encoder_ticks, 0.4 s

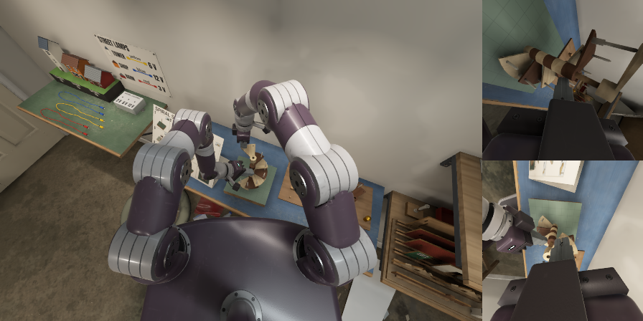R joints -22 50 21 70 0 40 -63, 508 -6 283, 0 0 -100, 100 -8 0, 4. L joints -11 66 32 87 -57 -55 87, 429 -37 173, 27 -75 -61, 22 -57 80, 0. Torso joints 968. Base. Camera 10 1 1007, 50 1 -87, 1 -100 0
1794,2613,2285,2843,2049,2498,1333,4,1924,2794,2410,3033,1400,1424,3033,0,968,0,0,2048

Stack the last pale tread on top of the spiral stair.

1795,2619,2286,2840,2048,2494,1332,0,1924,2795,2410,3033,1402,1424,3032,0,968,0,0,2048
